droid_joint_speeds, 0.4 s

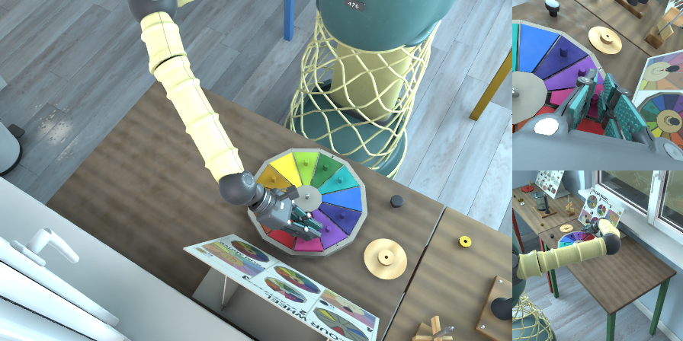R joints 93 20 66 84 -29 -39 95, 760 188 873, -20 75 -63, 94 34 10, 13. Torso joints 637. Camera 1171 335 1977, -39 -28 -88, -53 85 -4

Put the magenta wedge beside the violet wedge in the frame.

[-0.01, 0.01, -0.02, 0.03, 0.00, 0.03, -0.01, 1.00, 0.000]
